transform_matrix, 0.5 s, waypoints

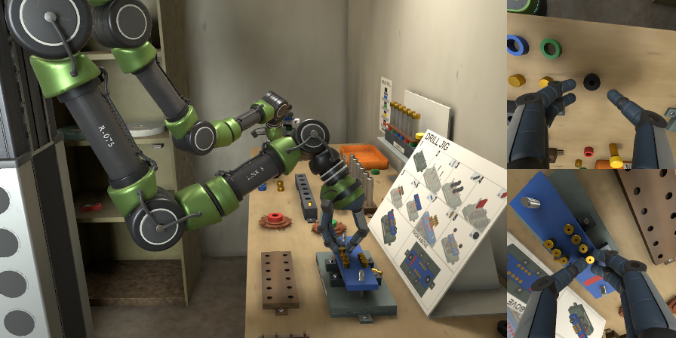R 570 -94 85, 2 0 -100, -87 50 -1, 4, tips 0 -14 145, 12 10 147, -12 5 145. L 485 655 58, 1 0 -100, 4 100 0, 45, tips 0 32 145, 12 -31 147, -12 -31 147. Base. Camera 372 -987 531, 2 96 -29, 100 -3 -4
right matrix: -0.500 -0.866 0.016 0.570 -0.866 0.500 -0.001 -0.094 -0.007 -0.014 -1.000 0.085; gripper: 0.004; thumb: 0.000 -0.014 0.145; index: 0.012 0.010 0.147; middle: -0.012 0.005 0.145
left matrix: -0.999 0.036 0.007 0.485 0.036 0.999 -0.002 0.655 -0.007 -0.001 -1.000 0.058; gripper: 0.045; thumb: 0.000 0.032 0.145; index: 0.012 -0.031 0.147; middle: -0.012 -0.031 0.147
base: 0.000 0.000 0.000

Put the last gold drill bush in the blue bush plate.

right matrix: -0.500 -0.866 0.015 0.571 -0.866 0.500 -0.001 -0.094 -0.007 -0.014 -1.000 0.082; gripper: 0.000; thumb: 0.000 -0.012 0.144; index: 0.012 0.005 0.145; middle: -0.012 0.006 0.146
left gripper: 0.046; index: 0.012 -0.030 0.147; middle: -0.012 -0.030 0.146
